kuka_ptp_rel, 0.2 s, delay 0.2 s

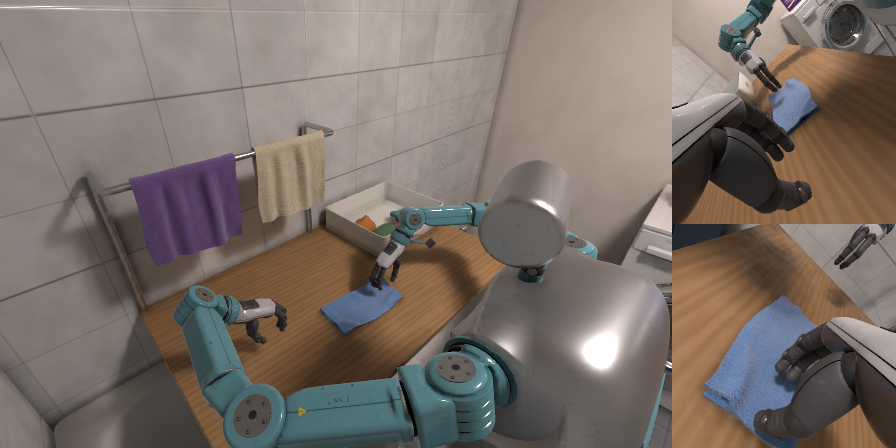R joints 93 41 -82 99 102 -58 -34, 517 -91 47, 0 2 -100, 8 100 2, 46, tips 15 16 125, 21 77 125, 4 77 125. L joints 88 56 -65 68 127 -90 -81, 545 315 102, -2 -23 -97, 6 97 -23, 36, tips 15 -21 124, 21 -72 125, 4 -72 125. Torso joints 185. Base. Camera 4 574 762, 64 -57 -51, -67 -74 -1

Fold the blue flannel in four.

R: PTP_REL {A1 -0.97, A2 -0.34, A3 -0.28, A4 -0.41, A5 -0.69, A6 0.75, A7 -0.36}
R: GRIP(45.9)
L: GRIP(36.1)
